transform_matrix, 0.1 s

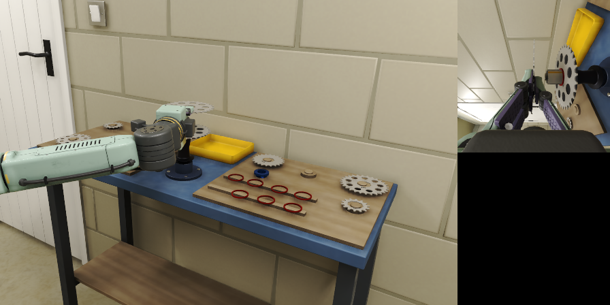R 935 165 187, 91 42 1, 1 1 -100, 1. Base. Camera 211 -384 424, 81 47 -35, 51 -86 3
matrix: 0.425 0.007 0.905 0.935 -0.905 0.007 0.425 0.165 -0.003 -1.000 0.009 0.187; gripper: 0.001
base: 0.000 0.000 0.000

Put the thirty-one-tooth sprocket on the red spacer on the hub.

matrix: 0.577 0.014 0.817 0.939 -0.817 0.012 0.577 0.163 -0.002 -1.000 0.018 0.173; gripper: 0.000
